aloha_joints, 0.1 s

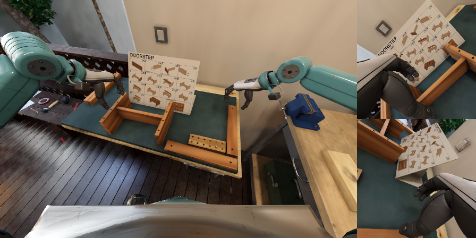R joints 81 61 -80 98 91 -53 -12, 512 -260 202, 0 0 -100, 69 72 0, 66, tips 15 7 124, 21 87 125, 4 88 125. L joints 57 56 -36 123 63 -87 32, 458 246 277, 0 0 -100, -95 32 0, 72, tips 15 -3 124, 21 -90 126, 4 -90 125. Torso joints 409. Base. Head 0 52. Camera 113 0 584, 62 0 -78, 0 -100 0
[0.987, 0.979, -0.637, 2.143, 1.092, -1.524, 0.563, 0.75, 0.015, -0.003, 0.124, 0.021, -0.090, 0.126, 0.004, -0.090, 0.125, 1.412, 1.063, -1.400, 1.713, 1.587, -0.926, -0.206, 0.69, 0.015, 0.007, 0.124, 0.021, 0.087, 0.125, 0.004, 0.088, 0.125, 0.409, 0.000, 0.000, 0.000, -0.002, 0.899]

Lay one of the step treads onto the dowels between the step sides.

[0.986, 0.979, -0.637, 2.142, 1.092, -1.523, 0.563, 0.75, 0.015, -0.003, 0.125, 0.021, -0.090, 0.126, 0.004, -0.090, 0.126, 1.388, 1.029, -1.348, 1.546, 1.809, -1.039, -0.644, 0.69, 0.015, 0.006, 0.124, 0.021, 0.087, 0.125, 0.004, 0.088, 0.125, 0.409, 0.000, 0.000, 0.000, 0.000, 0.897]
